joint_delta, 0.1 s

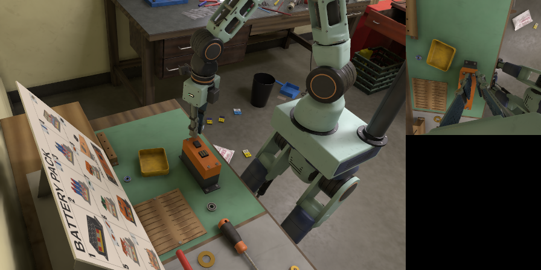R joints 71 21 50 129 -25 40 -118, 353 -161 125, 1 1 -100, -91 -41 -1, 14. Torso joints 371. Base. Camera 790 469 795, -44 -60 -67, -85 51 11

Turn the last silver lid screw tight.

R557526568502452512264500 B500500500
